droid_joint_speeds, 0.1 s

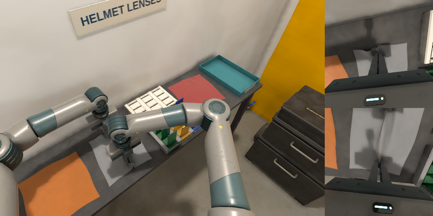R joints 93 22 -90 112 -87 90 -112, 517 -32 20, 0 0 -100, 39 -92 0, 8. L joints 96 15 -97 79 -83 86 -94, 676 38 19, 0 0 -100, 38 -92 0, 2. Torso joints 562. Base. Camera 110 -71 829, 63 -17 -76, -26 -97 1

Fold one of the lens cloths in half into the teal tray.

[0.08, 0.01, 0.07, -0.03, 0.11, 0.07, -0.03, 0.97, 0.07, 0.00, 0.04, -0.02, 0.05, 0.08, -0.01, 0.99, 0.001, 0.000, 0.000, 0.00]
